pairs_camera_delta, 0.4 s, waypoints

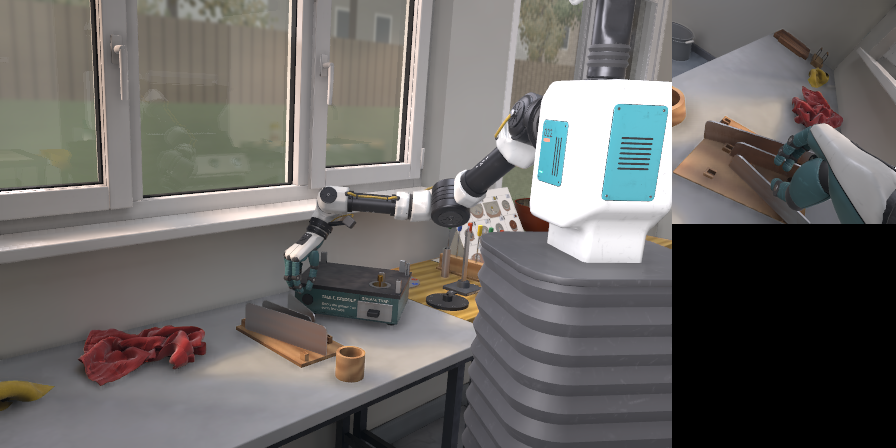R -83 161 1530, 1 99 16, -78 11 -61, 16, tips 15 31 124, 24 62 125, 7 62 126, -10 40 66, -21 39 59. Base. Camera 1394, 4 -97 -22

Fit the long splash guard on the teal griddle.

position x=-6 y=+2 z=-2 rotation rx=+0.0 ry=+0.1 rz=-0.2 grip=-1 thumb thumb_x=-1 thumb_y=-1 thumb_z=+0 ring ring_x=+0 ring_y=+0 ring_z=+0 little little_x=+0 little_y=+0 little_z=+0 | base forward=+0 left=+0 turn_left=+0.0
